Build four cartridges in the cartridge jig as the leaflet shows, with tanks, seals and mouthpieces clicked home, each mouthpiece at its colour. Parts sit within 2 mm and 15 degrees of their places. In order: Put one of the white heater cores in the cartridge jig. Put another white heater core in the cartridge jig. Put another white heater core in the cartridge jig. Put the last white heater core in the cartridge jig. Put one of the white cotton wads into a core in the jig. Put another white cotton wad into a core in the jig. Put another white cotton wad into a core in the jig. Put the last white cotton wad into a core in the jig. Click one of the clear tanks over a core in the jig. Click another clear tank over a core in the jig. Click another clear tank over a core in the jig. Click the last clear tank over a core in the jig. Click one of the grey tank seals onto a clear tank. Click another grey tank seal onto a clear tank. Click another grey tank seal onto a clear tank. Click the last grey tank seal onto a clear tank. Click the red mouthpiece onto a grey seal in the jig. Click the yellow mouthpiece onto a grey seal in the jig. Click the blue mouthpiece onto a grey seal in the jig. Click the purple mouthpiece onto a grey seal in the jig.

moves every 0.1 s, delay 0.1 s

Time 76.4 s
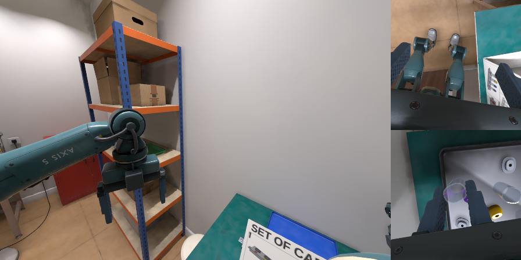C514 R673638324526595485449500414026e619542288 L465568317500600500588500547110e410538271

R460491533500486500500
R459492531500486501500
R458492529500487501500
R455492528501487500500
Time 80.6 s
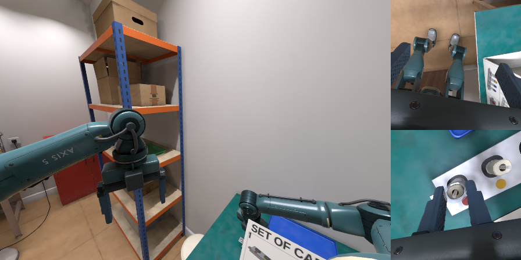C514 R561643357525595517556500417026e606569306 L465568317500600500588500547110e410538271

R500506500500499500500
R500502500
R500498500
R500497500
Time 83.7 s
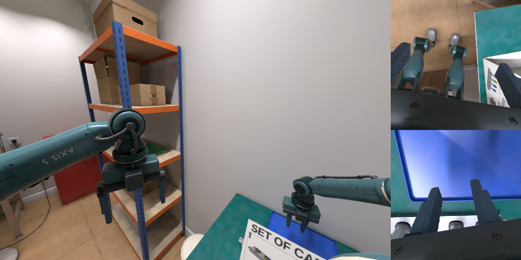C514 R607635359503600507588501453038e617540292 L465568317500600500588500547110e410538271

R545500477493485502500
R543500472493485502500
R540500467493485502500
R537500463493485501500
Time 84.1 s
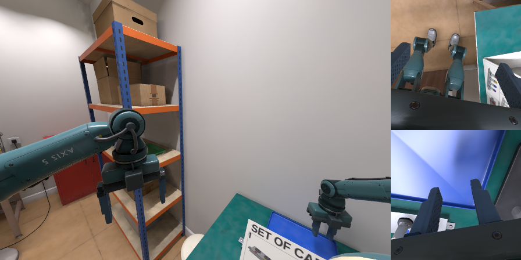C514 R628635349499600498597501474038e618537289 L465568317500600500588500547110e410538271

R532500460493485501500e503493488
R529499457493485501500
R526499454493486500500
R524500452493486499500
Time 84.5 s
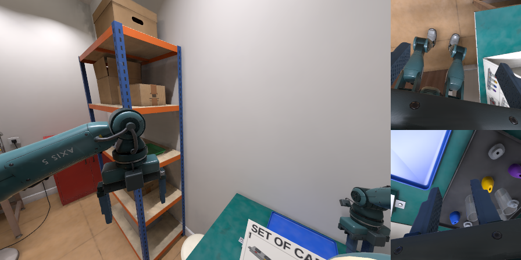C514 R642635332499599488600501496038e619534284 L465568317500600500588500547110e410538271

R521500451493485499500
R519500451493485499500
R517502452493486499500
R515506455493487499500
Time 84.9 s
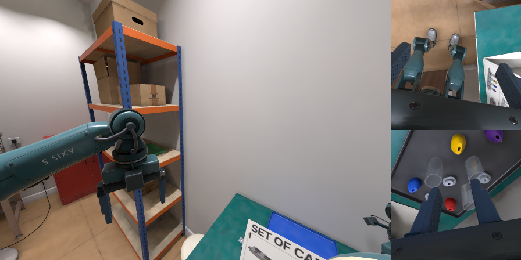C514 R652635310504598478598500519038e619528278 L465568317500600500588500547110e410538271

R511511467495489499500
R507515480497492499500
R503510490498496499500
R501503497
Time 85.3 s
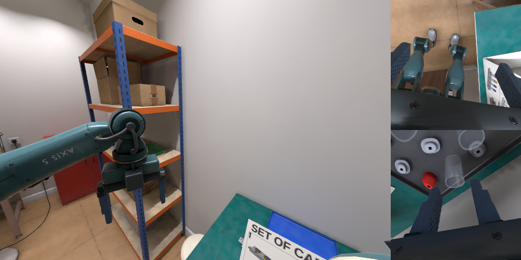C514 R657639295510596473594501535038e620528277 L465568317500600500588500547110e410538271

hold
hold
R499509501500502500500
R498517501500503500500
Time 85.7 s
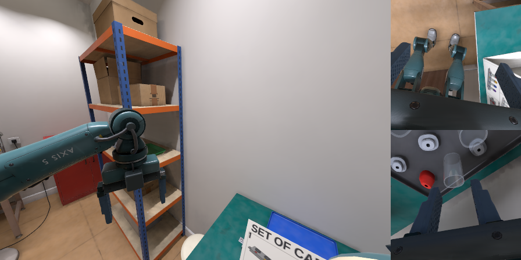C514 R658640295510595472594500535038e620528277 L465568317500600500588500547110e410538271

R499517500500502500500
R500512500
R500506500
hold
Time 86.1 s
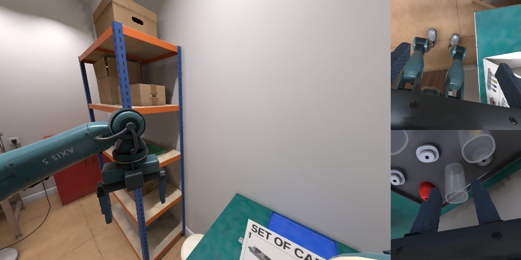C514 R657647295509595471595501533038e620533280 L465568317500600500588500547110e410538271

hold
R500500500500500500462
hold
hold
hold
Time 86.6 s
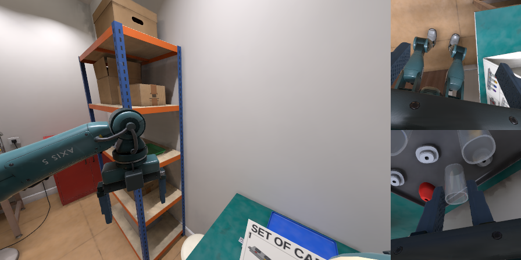C514 R657647295509595472595500533026e620533280 L465568317500600500588500547110e410538271

hold
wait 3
R496484502500503500500
R491469505500507500500
R480468511500511500500
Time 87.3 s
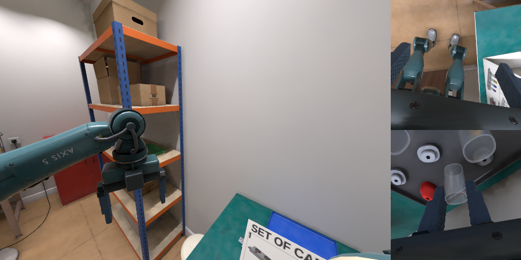C514 R656644295509595471595500531026e620531279 L465568317499600500588500547110e409538271

R468475519500513500500
R461482524499514500500
R459488526499514501500
R458491527500514501500
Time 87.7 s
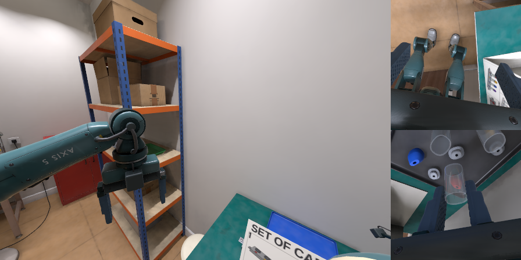C514 R644633302504595470599500513026e618523277 L465568317500600500588500547110e410538271

R457492526501514500500
R457492526500514500500
R457491527500515500500
R457492527500515500500
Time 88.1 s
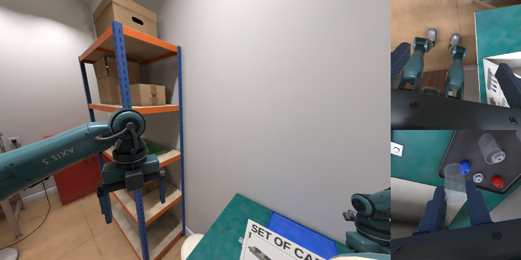C514 R625628314497595470600500492026e616521280 L465568317499600500588500547110e410538271

R457492526500514501500
R458492527500514501500e498506512
R458492527500514500500
R457492527500514500500
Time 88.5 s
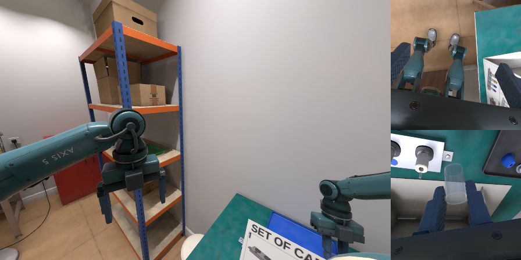C514 R606625326490595471595500470026e615524285 L465568317499600500588500547110e410538271

R457492527500514501500
R457493527500515501500
R458495526501515500500
R461502525501514500500
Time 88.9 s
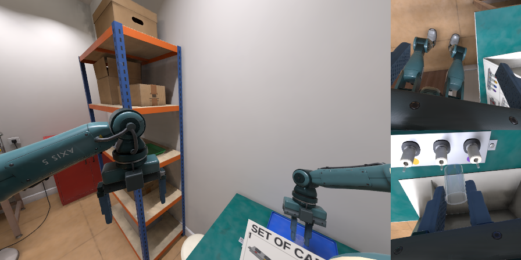C514 R587621338484595473587500450026e615531291 L465568317499600500588500547110e410538271

R466510522500512500500
R479519513500508500500
R493523505
R500515501
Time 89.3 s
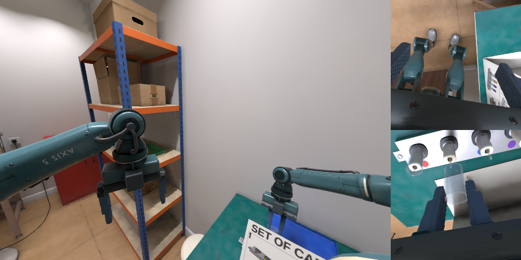C514 R573625346480595475577500436026e615546296 L465568317500600500588500547110e410538271

hold
hold
hold
R499503500
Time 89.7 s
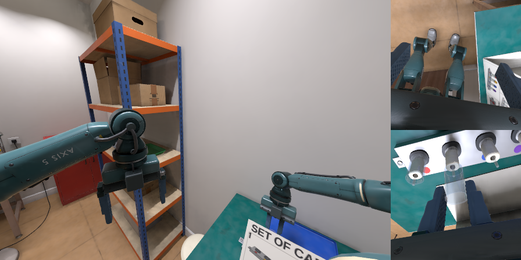C514 R573629347480595476576500435026e615548297 L465568317500600500588500547110e410538271

R499507500
R500511500
R500515500
R499518500
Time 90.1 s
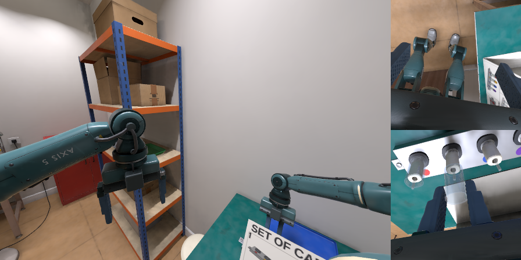C514 R572632347480595476577500436026e614550298 L465568317500600500588500547110e410538271

R500518500500500500500
R500516500
R500513500
R500510500
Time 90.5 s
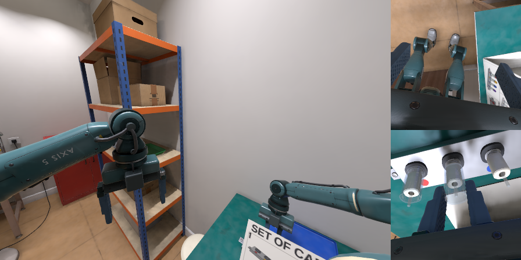C514 R572639347480595476576500436026e614555299 L465568317500600500588500547110e410538271

R500508500
R500507500
R500506500
R499506500
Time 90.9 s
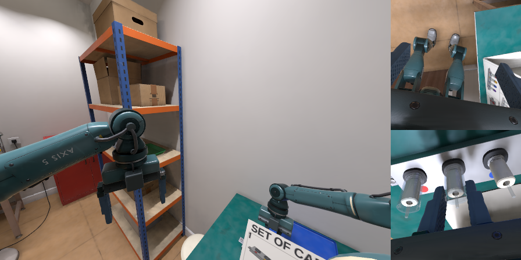C514 R572642347480595476576500436026e613558299 L465568317500600500588500547110e410538271

R499505500
R499501500
R500497500
hold
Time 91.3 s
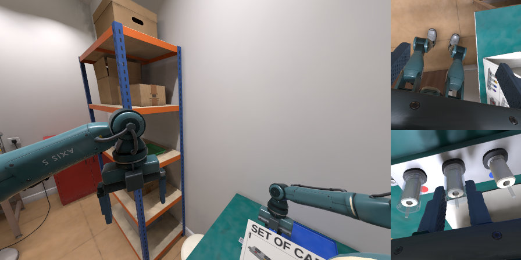C514 R572642347480595476576500436026e613558299 L465568317500600500588500547110e409538271

R499497500
hold
hold
R500501500
R500503500
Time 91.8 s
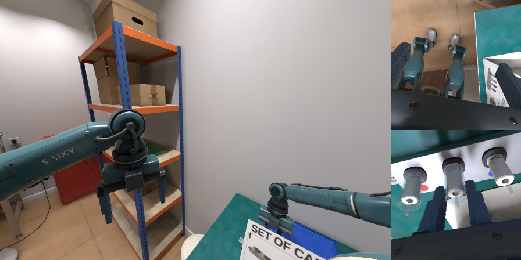C514 R572641347480595476576500436026e613557299 L465568317500600500588500547110e410538271

hold
hold
hold
R499500500500500500514
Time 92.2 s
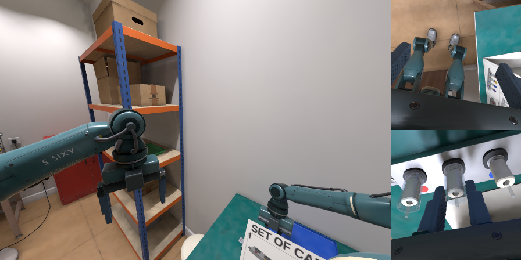C514 R572642347480595476576500436026e613558299 L465568317500600500588500547110e410538271

R499500500500500500508
hold
hold
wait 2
R503484499
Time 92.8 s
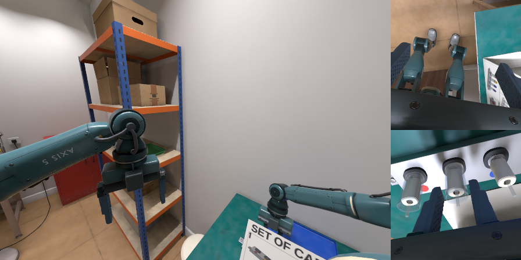C514 R572642347480595476576500436034e613558299 L465568317500600500588500547110e410538271

R507469497502500499500
R519467491503501497500
R531475483503501497500
R539486480504501497500
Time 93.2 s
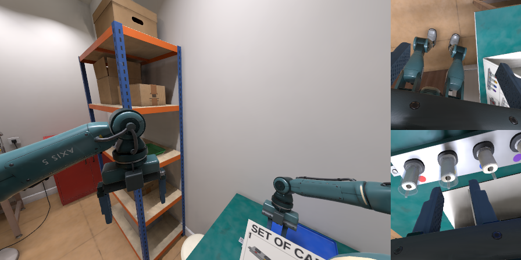C514 R576632345482596479576500435034e615544296 L465568317500600500588500547110e410538271

R544497478504501497500
R545503477504501497500
R545505476504501497500
R544505476503501497500
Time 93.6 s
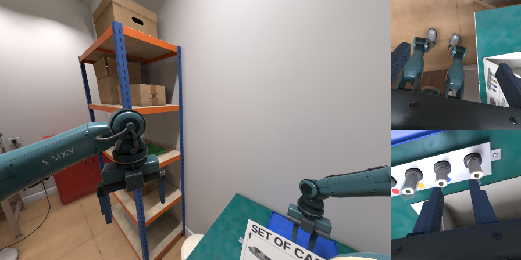C514 R595629335486598485575501434034e614525289 L465568317500600500588500547110e410538271

R544505477503501496500
R544505477504501496500
R544505477504501497500
R545505477504501496500
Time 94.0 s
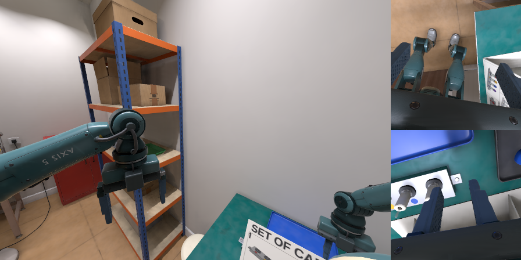C514 R614632325491599491574501432034e615519282 L465568317500600500588500547110e410538271

R544506477504501496500
R542508478503502496500
R538511480503502497500
R528515485503501497500
